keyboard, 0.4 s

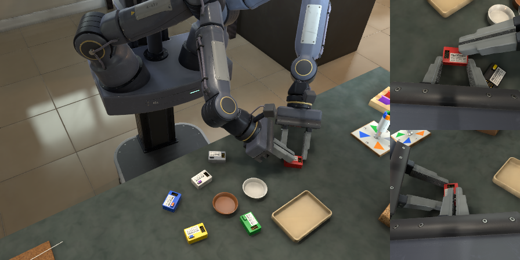R 233 658 559, 81 57 -14, -18 0 -98, 3. L 256 680 583, -13 69 -72, -98 0 18, 44. Camera 696, -1 71 70, 100 1 0

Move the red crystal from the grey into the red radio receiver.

R> d1 f5 s1 x3 L> x10
